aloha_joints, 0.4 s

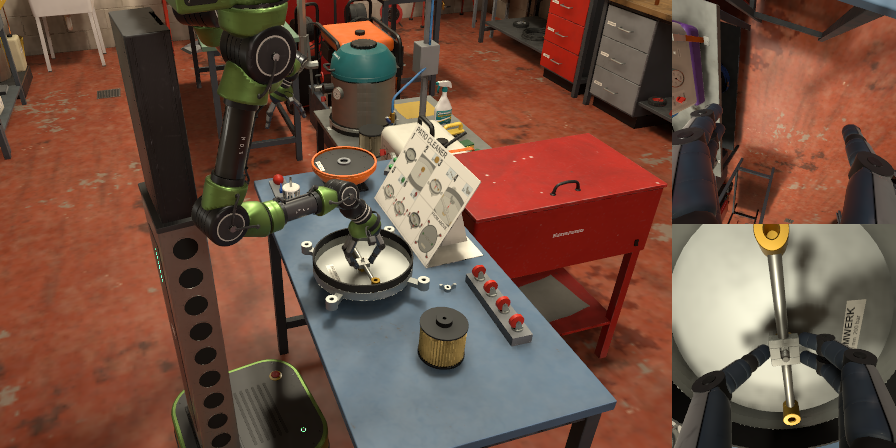R joints -12 -26 112 -16 -50 -154, 345 -185 79, -3 0 -100, -99 13 3, 30, tips 0 -23 145, 12 24 146, -12 24 146. L joints 46 34 54 -27 -108 -46, 444 663 154, 12 11 -99, -99 -3 -12, 126, tips 0 75 145, 12 -74 147, -12 -74 147. Torso joints 838. Base. Camera -289 -1395 1099, 35 76 -55, 91 -42 -2
[0.800, 0.595, 0.949, -0.479, -1.885, -0.798, 1.00, 0.000, 0.075, 0.145, 0.012, -0.074, 0.147, -0.012, -0.074, 0.147, -0.215, -0.461, 1.957, -0.278, -0.880, -2.689, 0.24, 0.000, -0.023, 0.145, 0.012, 0.024, 0.146, -0.012, 0.024, 0.146, 0.838, 0.000, 0.000, 0.000]

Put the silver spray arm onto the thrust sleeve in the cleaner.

[0.800, 0.596, 0.948, -0.479, -1.885, -0.798, 1.00, 0.000, 0.075, 0.145, 0.012, -0.074, 0.147, -0.012, -0.074, 0.147, -0.192, -0.437, 2.085, -0.310, -1.052, -2.635, 0.32, 0.000, -0.029, 0.145, 0.012, 0.028, 0.146, -0.012, 0.028, 0.146, 0.838, 0.000, 0.000, 0.000]
